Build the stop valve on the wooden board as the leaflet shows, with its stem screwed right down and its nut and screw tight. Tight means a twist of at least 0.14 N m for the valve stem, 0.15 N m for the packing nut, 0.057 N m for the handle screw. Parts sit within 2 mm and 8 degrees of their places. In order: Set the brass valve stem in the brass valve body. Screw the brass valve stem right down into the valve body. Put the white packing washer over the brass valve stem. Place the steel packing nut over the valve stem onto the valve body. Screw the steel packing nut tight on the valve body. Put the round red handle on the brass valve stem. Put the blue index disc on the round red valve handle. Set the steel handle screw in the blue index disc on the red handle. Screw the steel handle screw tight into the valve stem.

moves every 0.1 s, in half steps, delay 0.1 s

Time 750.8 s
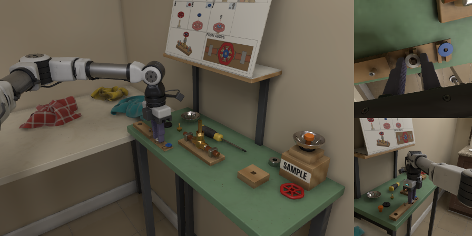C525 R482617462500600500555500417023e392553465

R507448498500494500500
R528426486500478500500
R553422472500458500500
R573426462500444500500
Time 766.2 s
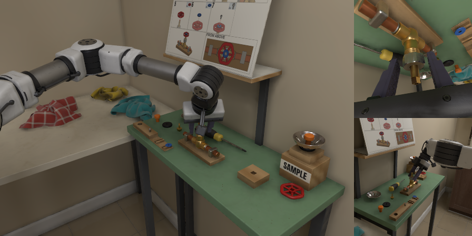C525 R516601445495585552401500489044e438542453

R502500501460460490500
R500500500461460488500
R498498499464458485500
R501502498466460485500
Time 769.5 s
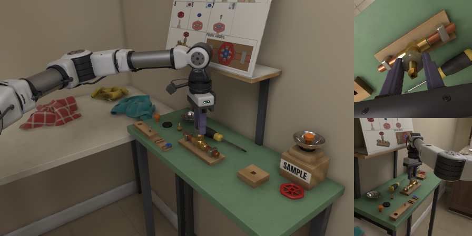C525 R516601444499600500485500599030e427550458

R502500501500614497500e493512502
R503500500500614497500
R501500498500614497500
R501500498500614497500
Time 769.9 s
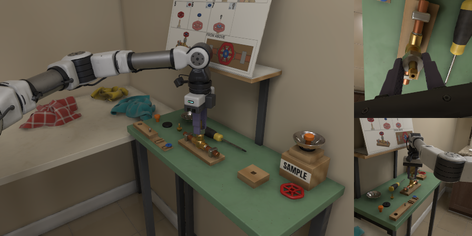C525 R516601444499600500560500580030e427551458

R500500500500614497500
R500500500500614497500
R500500500500616497500
R500500500501616498500
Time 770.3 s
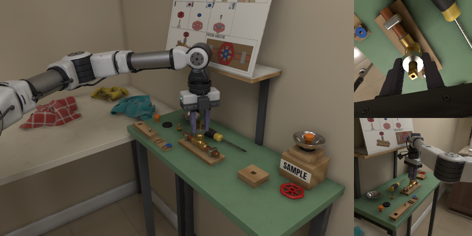C525 R516601444500600500599500513030e427551459

R500500500501614498500
R500500500501614498500
R500500500501614498500e503510500
R500500500501614498500
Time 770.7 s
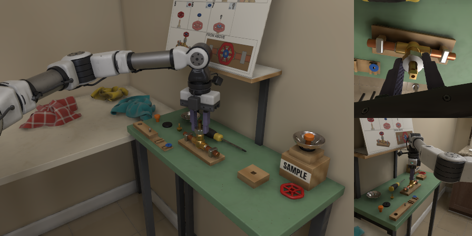C525 R516601444500600500578500437030e427551459

R500500500501614498500
R500500500501610498500
R500500500501584498500
R500500500501552498500
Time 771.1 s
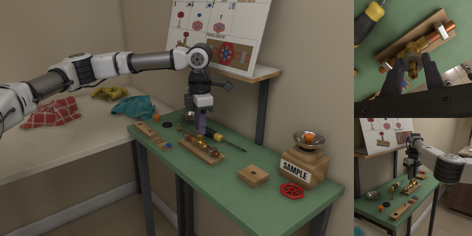C525 R516601444499600500512500401030e427552458

R500500500500524497500
hold
hold
R500500500500500500514
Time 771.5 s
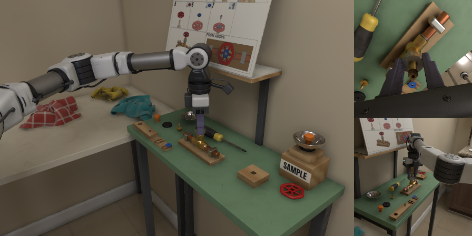C525 R516601444500600500496500400030e427553459

hold
hold
hold
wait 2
R500500500500496500500
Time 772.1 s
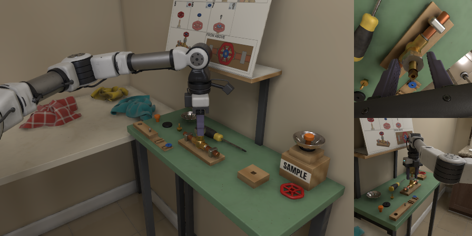C525 R516601444500600500496500400044e427553459

R500500500500476500500
R500500500500450500500
R500500500500420500500
R500500500500400500500
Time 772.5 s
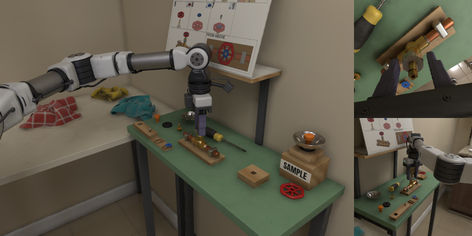C525 R516601444500600500519500402044e427552459

R500500500498388499500
R500500500498386499500
R500500500499386502500
R500500500499386502500e503504500
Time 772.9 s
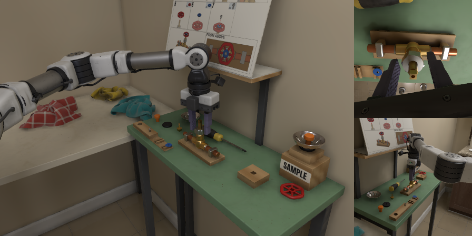C525 R516601444500600500582500443044e427551459

R500500500499386502500
R500500500498386499500
R500500500500386500500
R500500500500386500500
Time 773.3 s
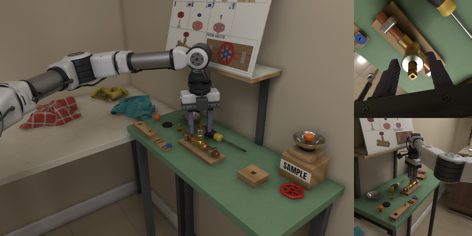C525 R516601444500600500598500519044e427552459

R500500500500386500500
R500500500498384499500
R500500500497384500500
R500500500499386502500
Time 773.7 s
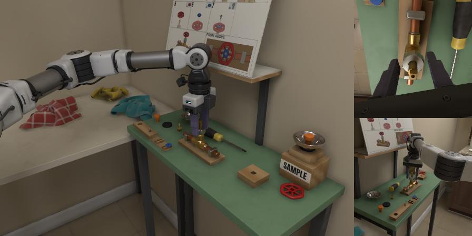C525 R516601444500600500554500584044e427550459

R500500500499386502500
R500500500500386500500
R500500500500386500500
R500500500500386500500
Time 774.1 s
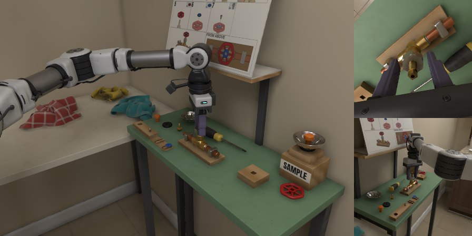C525 R516601444500600500478500597044e427549458

R500500500500386500500e500502500
R500500500500386500500
R500500500497386500500
R500500500499386502500
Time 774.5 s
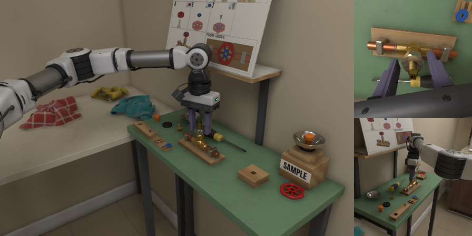C525 R516601444500600500415500552044e427549458

R500500500500386500500
R500500500500388500500
R500500500500406500500
R500500500499428502500
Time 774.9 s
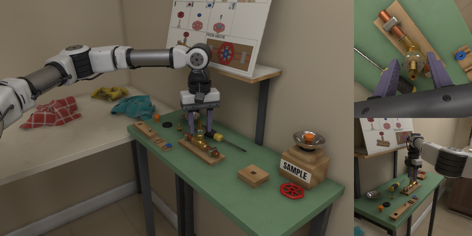C525 R516601444500600500403500477044e426547458

R500500500500460500500
R500500500500484500500
hold
hold
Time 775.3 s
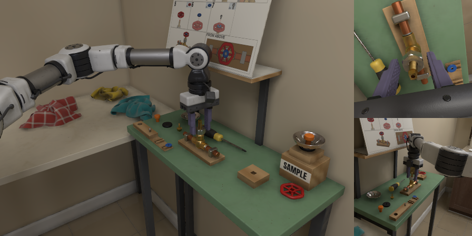C525 R516601444500600500412500453044e426546458

hold
R500500500500500500460
R500500500500500500460
R500500500500500500460
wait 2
R500500500500500500470
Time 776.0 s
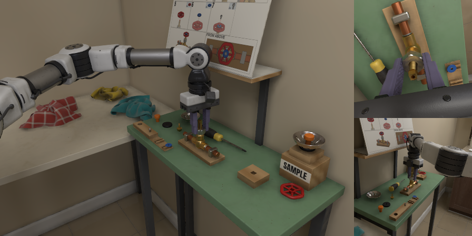C525 R516601444500600500412500453030e427546458

hold
hold
R500500500500514500500
R500500500500536500500
R500500500500566500500
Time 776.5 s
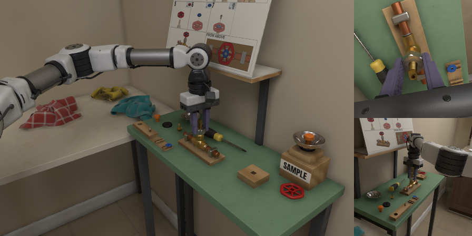C525 R516601444500600500410500456030e427546458

R500500500500592500500
R500500500501608498500
R500500500501612498500
R502500501501614498500e499516502
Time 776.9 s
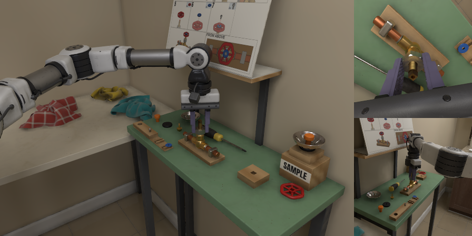C525 R516601444500600500401500512030e427547458

R502500501501614498500
R502500501501614498500
R502500501501614498500
R502500501501616498500
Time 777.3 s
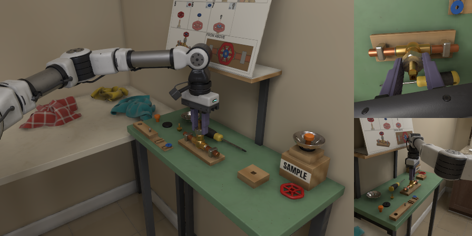C525 R516602444499600500439500579030e427549458

R502500501500616497500
R502500501500614497500
R503500500500614497500
R503500500500614497500
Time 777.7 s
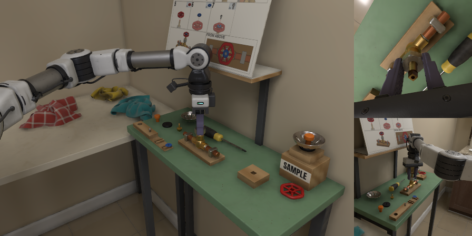C525 R516602444499600500515500599030e427550458

R503500500500614497500
R503500500500614497500
R501500498500616497500
R501500498500616497500
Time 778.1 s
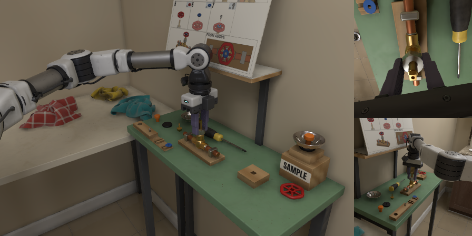C525 R516602444499600500581501559030e427550458

R501500498500614497500e499512502
R501500498500614497500
R501500498500614497500
R501500498500616497500
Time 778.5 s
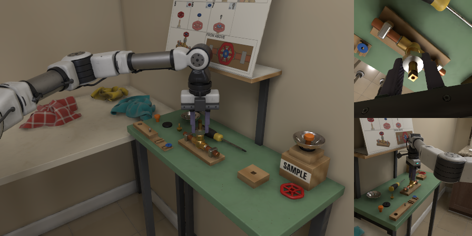C525 R516602444499600500598501483030e427552458

R501500498500614497500
R500500500500614497500
R500500500498614499500
R500500500498604499500
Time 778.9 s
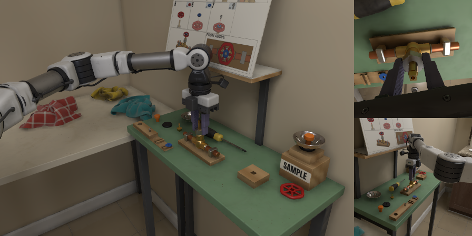C525 R516602444500600501556501417030e427552458

R500500500498584499500
R500500500498556499500
R500500500498528499500
hold
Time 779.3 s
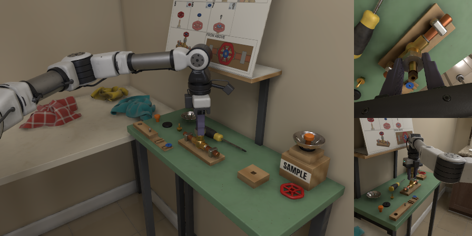C525 R516602444500600500500500400030e427552458

hold
R500500500498498499514
hold
hold
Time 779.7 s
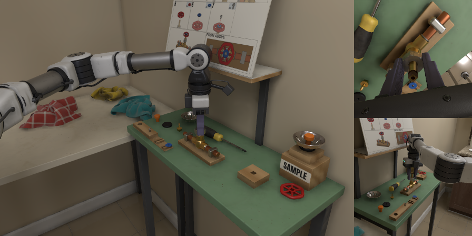C525 R516602444500600500496500400030e427552458

hold
hold
hold
R500500500500496500500
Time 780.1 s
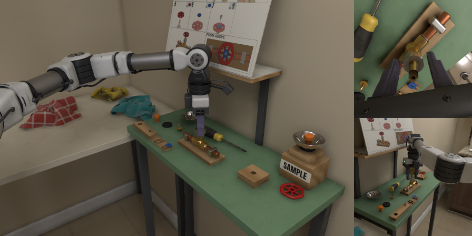C525 R516602444500600500496500400044e427552459

R500500500500476500500
R500500500500452500500e503506500
R500500500500422500500
R500500500500400500500
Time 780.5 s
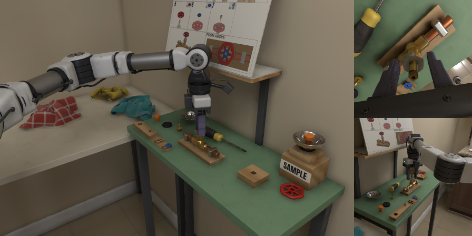C525 R516602444500600500513500401044e427552459

R500500500500388500500
R500500500499384502500
R500500500497384500500
R500500500498386499500
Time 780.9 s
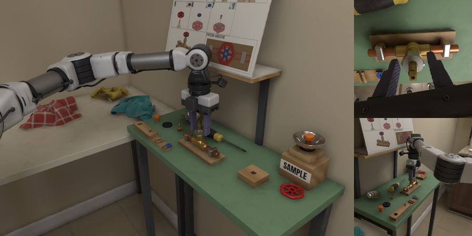C525 R516602444500600500576500435044e427552459

R500500500500386500500
R500500500499386502500e500502500
R500500500499386502500
R500500500500386500500
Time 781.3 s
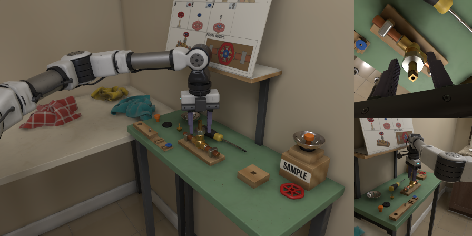C525 R516602444500600500600500510044e427551459

R500500500500386500500
R500500500498386499500
R500500500498386499500
R500500500500386500500
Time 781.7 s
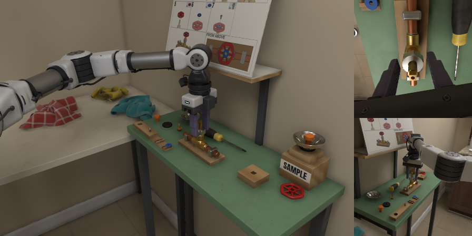C525 R516602444500600500563500578044e427551459

R500498500499386502500
R500500500499384502500
R500500500500384500500e497502500
R500500500500386500500
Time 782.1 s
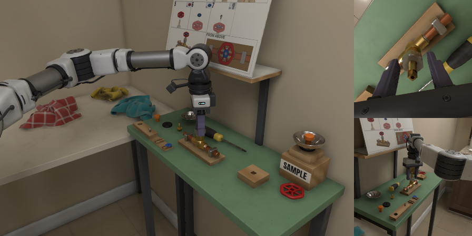C525 R516602444500600500487500599044e427549458

R500500500500386500500
R500500500499386502500
R500500497498386499500
R500500500498386499500
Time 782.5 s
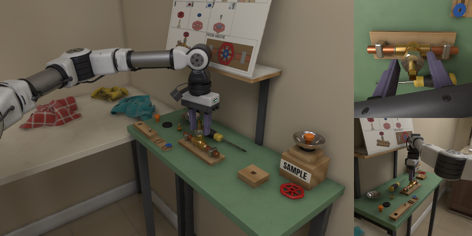C525 R516602444500600500420500560044e427549458

R500500500500386500500
R500500500499388502500
R500500500499406502500
R499500502500428500500
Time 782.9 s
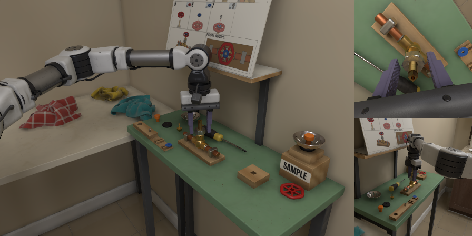C525 R516602444500600500401500485044e426547458

R500500500500460500500
hold
hold
R500500500500500500500
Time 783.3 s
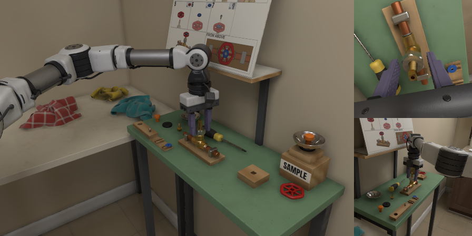C525 R516602444500600500412500453044e426546458

hold
hold
R500500500500500500460
R500500500500500500460
R500500500500500500460
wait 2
R500500500500500500470
hold
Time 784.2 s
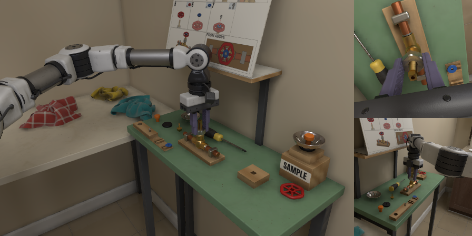C525 R516602444500600500412500453030e426546458

hold
R500500500500514500500
R500500500500536500500e503508500
R500500500500566500500
R500500500500592500500
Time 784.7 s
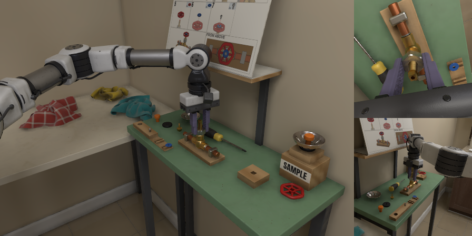C525 R516602444500600500407500463030e426546458

R500500500501608498500
R500500500501612498500
R500500500501614498500
R500500500501614498500
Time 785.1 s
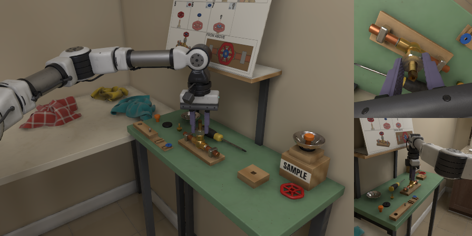C525 R516602444500600500405500531030e427548458

R500500500501616498500
R500500500501614498500
R500500500501614498500
R500500500501614498500
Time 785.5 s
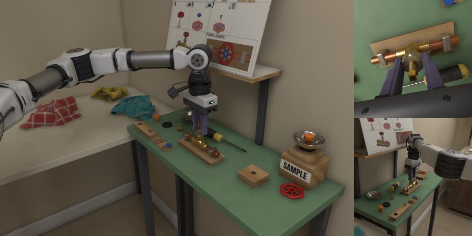C525 R516602444499600500456500590030e427549458

R500500500501616498500
R500500500500616497500e502514501
R500500500500614497500
R500500500500614497500
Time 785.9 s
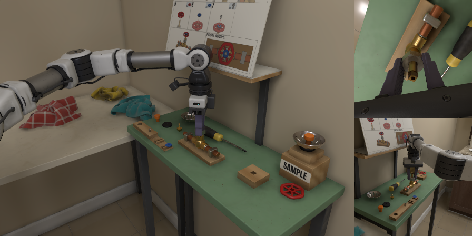C525 R516602444499600500535500594030e427550458

R500500500500614497500
R500500500500614497500
R500500500500614497500
R500500500500614497500
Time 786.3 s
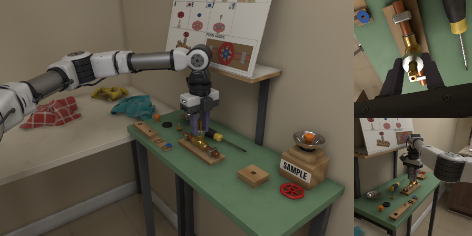C525 R516602444499600500591501541030e427551458

R500500500501614498500
R500500500501616498500
R500500500500616497500
R500500500500614497500
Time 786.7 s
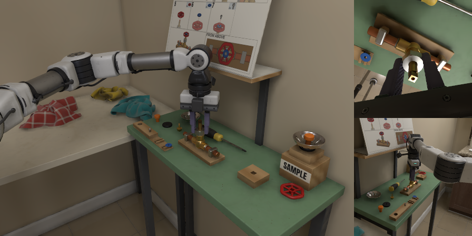C525 R516602444499600500593501463030e427552458

R500500500501614498500
R500500500501614498500
R500500500500604497500
R500500500500584497500
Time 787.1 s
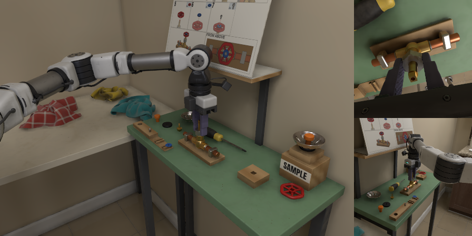C525 R516602444499600500538500408030e427552458

R500500500500556497500
R500500500500526500500
R500500500500508500500
hold
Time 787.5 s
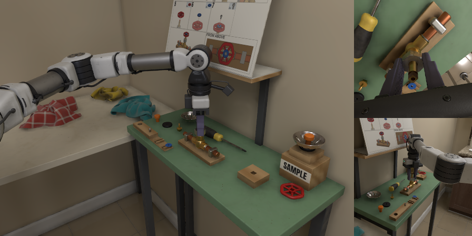C525 R516602444499600500497500400030e427552458

hold
R500500500500500500515
hold
hold
hold
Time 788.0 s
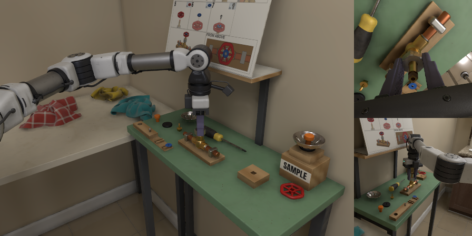C525 R516602444499600500496500400035e427552458

R500500500498496499500
R500500500498476499500
R500500500500450500500e503506500
R500500500500420500500
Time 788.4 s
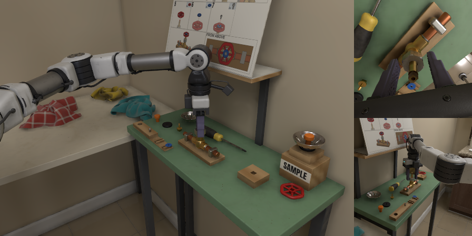C525 R516602444500600499502499400045e427552459

R500500500500398500500
R500500500500388500500
R500500500499386502500
R500500500499386502500
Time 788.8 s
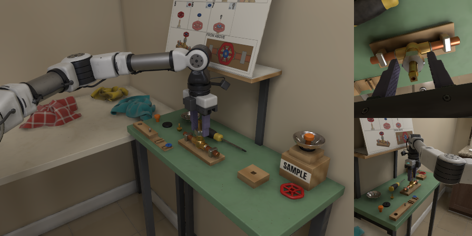C525 R516602444500600500562500421045e427552459

R500500500500386500500
R500500500500386500500e503502500
R500500500498386499500
R500500500498386499500
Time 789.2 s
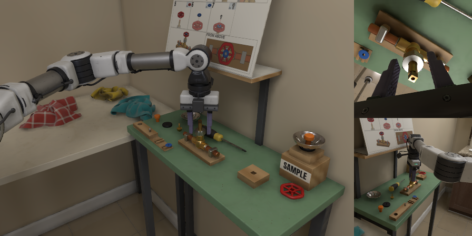C525 R516602444500600500599500489045e427551459

R500500500500386500500
R500500500499384502500
R500500500499384502500
R500500500500386500500e503502500
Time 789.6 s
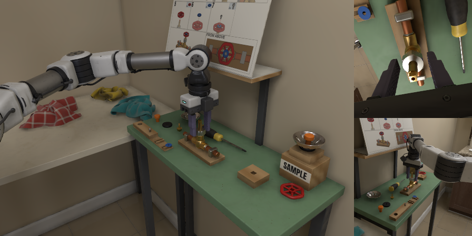C525 R516602444500600500577500564045e427551458

R500500500500386500500
R500500500498386499500
R500500500498386499500
R500500500500386500500
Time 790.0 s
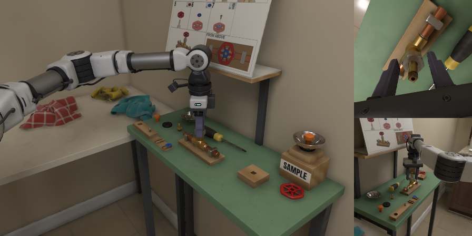C525 R516602444500600500507500600045e427551459

R500500500499386502500
R500500500499386502500
R500500500500386500500e500496500
R500500500500386500500
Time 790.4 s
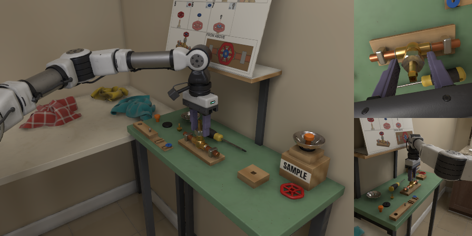C525 R516602444500600500434500575045e427549458

R500500500500386500500
R500500500499384502500
R500500500500388500500
R500500500500406500500e503500500
